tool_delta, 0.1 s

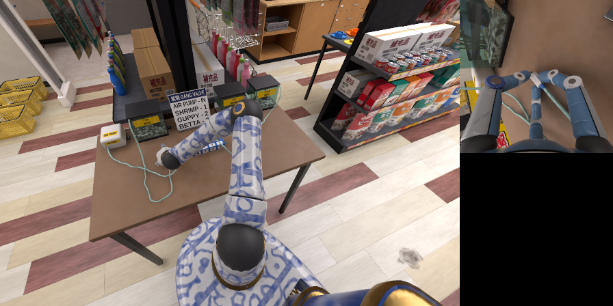R -319 701 573, -42 66 62, 22 74 -63, 20, tips 0 -20 147, 14 5 145, -17 9 146. Camera 1518, 0 77 64, 100 0 0

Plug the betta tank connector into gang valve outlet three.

R500502503500500500495t500505500i498502502m503499501
